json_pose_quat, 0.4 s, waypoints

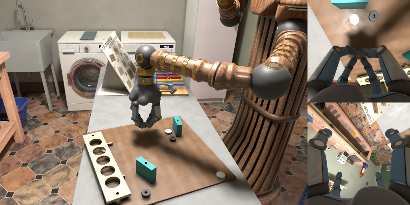R 774 -204 614, 57 3 -82, -1 100 3, 195, tips 0 -110 179, 109 0 179, 0 109 179, -109 0 179. L 708 255 76, 1 0 -100, -61 80 0, 25, tips 0 23 177, 23 0 177, 0 -22 177, -21 0 177. Base. Camera 897 1077 611, -23 -85 -46, -97 25 3
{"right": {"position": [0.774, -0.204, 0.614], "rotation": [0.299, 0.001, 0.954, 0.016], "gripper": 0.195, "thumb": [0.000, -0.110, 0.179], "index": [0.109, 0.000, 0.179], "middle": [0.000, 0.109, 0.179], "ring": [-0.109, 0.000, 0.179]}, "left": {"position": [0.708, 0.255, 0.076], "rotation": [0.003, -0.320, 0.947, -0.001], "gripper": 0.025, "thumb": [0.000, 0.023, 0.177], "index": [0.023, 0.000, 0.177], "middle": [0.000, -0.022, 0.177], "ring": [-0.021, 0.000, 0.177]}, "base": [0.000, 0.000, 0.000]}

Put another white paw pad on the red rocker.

{"right": {"rotation": [0.298, 0.001, 0.955, 0.015]}, "left": {"position": [0.671, 0.193, 0.116], "rotation": [0.000, -0.320, 0.947, -0.002], "gripper": 0.010, "thumb": [0.000, 0.018, 0.175], "index": [0.015, 0.000, 0.173], "middle": [0.000, -0.015, 0.173], "ring": [-0.012, 0.000, 0.173]}}
